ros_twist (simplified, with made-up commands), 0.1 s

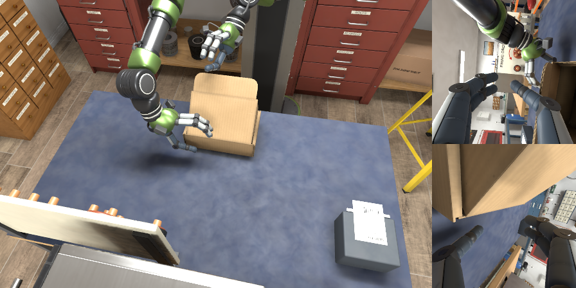R 641 -98 88, -5 83 -55, -28 52 81, 70, tips 0 -44 146, 12 43 147, -12 43 147. L 489 -104 246, 97 -22 2, 3 0 -100, 21, tips 0 19 146, 12 -18 147, -12 -18 146. Base. Camera 1080 101 764, -53 -18 -83, -27 96 -4

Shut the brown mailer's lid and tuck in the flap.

right_twist: {linear: {x: -0.041, y: -0.004, z: -0.003}, angular: {x: 0.00, y: 0.00, z: 0.00}}
right_gripper: {position: 0.069}
right_thumb: {thumb_x: 0.000, thumb_y: 0.000, thumb_z: 0.000}
right_index: {index_x: 0.000, index_y: 0.000, index_z: 0.000}
right_middle: {middle_x: 0.000, middle_y: 0.000, middle_z: 0.000}
left_twist: {linear: {x: 0.000, y: 0.000, z: 0.000}, angular: {x: 0.00, y: 0.00, z: 0.00}}
left_gripper: {position: 0.020}
left_thumb: {thumb_x: 0.000, thumb_y: 0.000, thumb_z: 0.000}
left_index: {index_x: 0.000, index_y: 0.000, index_z: 0.000}
left_middle: {middle_x: 0.000, middle_y: 0.000, middle_z: 0.000}
cmd_vel: {linear: {x: 0.000, y: 0.000}, angular: {z: 0.00}}
